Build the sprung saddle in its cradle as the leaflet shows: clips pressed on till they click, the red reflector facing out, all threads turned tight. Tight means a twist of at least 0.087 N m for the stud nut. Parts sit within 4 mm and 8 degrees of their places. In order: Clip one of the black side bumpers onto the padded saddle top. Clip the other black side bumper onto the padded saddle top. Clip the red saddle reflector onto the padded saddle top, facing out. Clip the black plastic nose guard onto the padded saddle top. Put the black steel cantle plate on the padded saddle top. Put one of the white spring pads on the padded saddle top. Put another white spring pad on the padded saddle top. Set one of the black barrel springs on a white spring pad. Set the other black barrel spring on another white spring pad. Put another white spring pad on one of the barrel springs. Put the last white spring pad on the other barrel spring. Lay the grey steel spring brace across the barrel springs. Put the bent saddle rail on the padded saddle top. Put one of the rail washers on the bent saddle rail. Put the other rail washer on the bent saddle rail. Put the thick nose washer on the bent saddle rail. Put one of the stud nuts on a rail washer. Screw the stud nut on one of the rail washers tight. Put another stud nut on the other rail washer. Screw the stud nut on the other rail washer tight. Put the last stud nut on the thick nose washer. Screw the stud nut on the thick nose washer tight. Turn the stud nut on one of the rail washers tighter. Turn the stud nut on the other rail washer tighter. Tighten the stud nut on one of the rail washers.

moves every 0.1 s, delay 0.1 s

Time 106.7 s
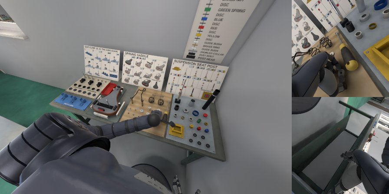C549 R559687247552530580415522548096t515488623i521606624m504606625r487607622l472604602e534609147 L523666336500600500469500405008t518470607i518438608m506457570r490460562l479460556e436627296 E532549

Lm500500497r500500497l500500498
L500498500
L500494500m500500497r500499497l500500498
L497489502500501500500
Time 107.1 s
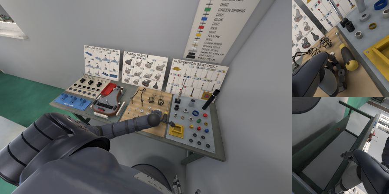C549 R559687247552530580415522548096t515488623i521606624m504606625r487607622l472604602e534609147 L523665336500600500469500405008t518470607i519438608m506456566r490460559l479460553e436627297 E532549

L492486504
L484484507500502500500m500499498r500499499l500499499
L474483510500503500500
L466482514500504500500
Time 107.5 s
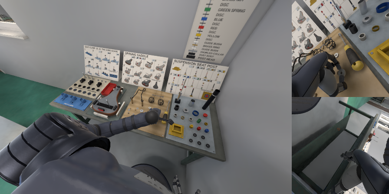C549 R559687247552530580415522548096t515488623i521606624m504606625r487607622l472604602e534609147 L518659338500600500467500406008t518470607i519438609m506456564r490459557l479459552e429623299 E532549

L460480517499505500500m500499499r499499499l500499499
L456479518499505500500
L454480517500505500500e451460509
L454481517500506500500
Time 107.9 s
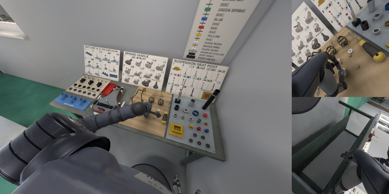C549 R559687247552530580415522547096t515488623i521606624m504606625r487607622l472604602e534609147 L500650345500600500461500408009t518470607i519438608m506455562r490458556l478458551e410610303 E532549

L454481517500507500500
L455481515500507500500
L456482514500506500500
L460484513500505500500e470420508
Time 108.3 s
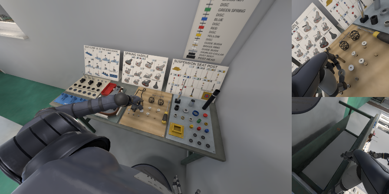C549 R559687247552530580415522547096t515488623i521606624m504606625r487607622l472604602e534609147 L483643352500600500453500412009t518470607i519438608m506455562r490458556l478458551e394592304 E532549

L472488509500504500500e485426513
L484492505499504500500e492465501
L486494504499503500500e491503483
L482495504500502500500e491517475
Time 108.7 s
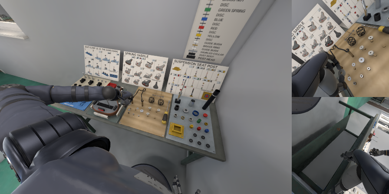C549 R559687247552530580415522548096t515488623i521606624m504606625r487607622l472604602e534609147 L470638356500600499446500416009t518470607i519438608m506455562r490458556l478458551e384567304 E532549

L480494505501502501500e491516475
L474491507500503501500e491519470
L463487510500505501500e490519462
L453484511500507500500e493523458
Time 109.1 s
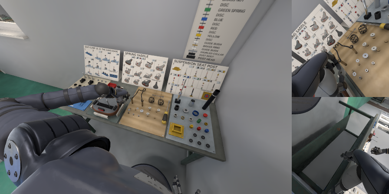C549 R559687247552530580415522548096t515488623i521606624m504606625r487607622l472604602e534609147 L460634359500600500443500418009t518470607i519438608m506455562r490458556l478458551e380575291 E532549

L449484510500507500500e499526463
L450486509500507500500e501521472
L451487509500507501500e504518481
L451489509500506501500e503513487
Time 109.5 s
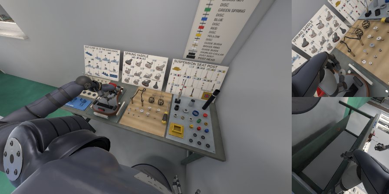C549 R559687247552530580415522547096t515488623i521606624m504606625r487607622l472604602e535609147 L439628363500600500435500424009t518470607i519438608m506455562r490458556l478458551e381585278 E532549

L451491508500506501500e501505492
L454496506500505501500e499500496
L459500505500504500500e499499498
L470506504
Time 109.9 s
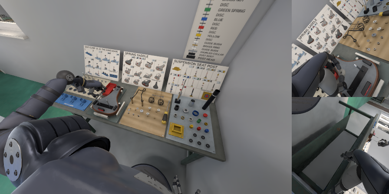C549 R559687247552530580415522548096t515488623i521606624m504606625r487607622l472604602e534609147 L418625366500600500429500429009t518470607i519438608m506455562r490458556l478458551e381586275 E532549

L482510503500502501500
L492510501
hold
hold
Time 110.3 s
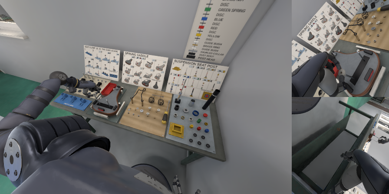C549 R559687247552530580415522547096t515488623i521606624m504606625r487607622l472604602e534609147 L411628367500600500427500431009t518470607i519438608m506455562r490458556l478458551e381587275 E532549

hold
L500500500
L500501500
L500503500
L500505500
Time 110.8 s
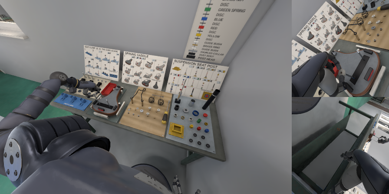C549 R559687247552530580415522547096t515488623i521606624m504606625r487607622l472604602e534609147 L411628367500600500427500431009t518470607i519438608m506455562r490458556l478458551e381587275 E532549

L500506500
L500506500
hold
hold
